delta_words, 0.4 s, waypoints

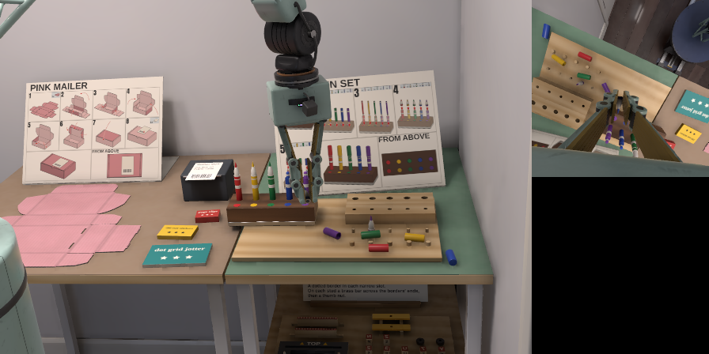R 35 608 1396, 2 100 -3, -99 1 -13, 12. Base. Camera 1519, -3 38 93, 100 9 0

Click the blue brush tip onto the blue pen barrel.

R left 1 up 28 away 8 tipaway 15 tipleft 3 close 12 B500500500
